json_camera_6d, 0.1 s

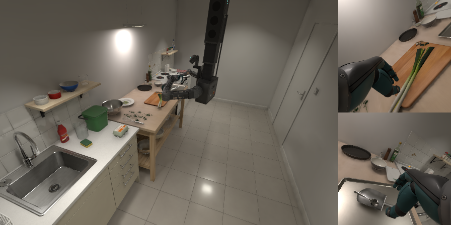R 178 -538 2791, -25 81 53, -66 -54 52, 60, tips 15 9 124, 21 84 125, 4 84 125, -12 85 121. L -48 -294 2262, -5 86 50, 83 32 -46, 12, tips 15 -33 124, 21 -61 126, 4 -60 125, -13 -61 121. Base. Camera 1088, 4 -87 -50
{"right": {"position": [0.178, -0.538, 2.791], "rotation": [-0.708, 0.219, -0.672, -0.660, -0.544, 0.518], "gripper": 0.060, "thumb": [0.015, 0.009, 0.124], "index": [0.021, 0.084, 0.125], "middle": [0.004, 0.084, 0.125], "ring": [-0.012, 0.085, 0.121]}, "left": {"position": [-0.048, -0.294, 2.262], "rotation": [0.556, -0.390, 0.734, 0.830, 0.318, -0.459], "gripper": 0.012, "thumb": [0.015, -0.033, 0.124], "index": [0.021, -0.061, 0.126], "middle": [0.004, -0.060, 0.125], "ring": [-0.013, -0.061, 0.121]}, "base": [0.000, 0.000, 0.000]}

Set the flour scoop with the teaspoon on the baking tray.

{"done": true}
